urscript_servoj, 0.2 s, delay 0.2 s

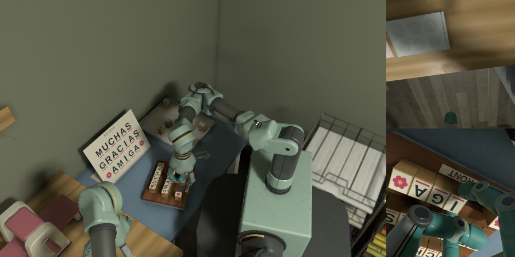R joints 79 41 -74 139 -134 127 144, 335 -163 54, 0 0 -100, 6 100 0, 29, tips 0 27 106, 17 8 148, -18 10 147. L joints 126 47 -100 111 -102 120 -67, 411 227 248, 0 0 -100, 0 -100 0, 142, tips 0 82 147, 71 -41 147, -71 -41 147. Torso joints 256. Base. Camera 119 580 1161, 16 -66 -73, -97 -23 0
servoj([1.3837, 0.7240, -1.2939, 2.4175, -2.3437, 2.2194, 2.5172]) # right
rq_move(204) # right
set_thumb([0.000, 0.027, 0.106]) # right
set_index([0.017, 0.008, 0.148]) # right
set_middle([-0.018, 0.010, 0.147]) # right
servoj([2.2005, 0.8120, -1.7380, 1.9367, -1.7805, 2.0916, -1.1635]) # left
rq_move(0) # left
set_thumb([0.000, 0.082, 0.147]) # left
set_index([0.071, -0.041, 0.147]) # left
set_middle([-0.071, -0.041, 0.147]) # left
set_torso([0.256])
set_base([0.000, 0.000, 0.0000])

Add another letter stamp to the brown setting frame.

servoj([1.3824, 0.7258, -1.2951, 2.4178, -2.3454, 2.2181, 2.5161]) # right
rq_move(184) # right
set_thumb([0.000, 0.027, 0.105]) # right
set_index([0.025, 0.013, 0.148]) # right
set_middle([-0.027, 0.015, 0.147]) # right
set_base([0.000, 0.000, 0.0001])
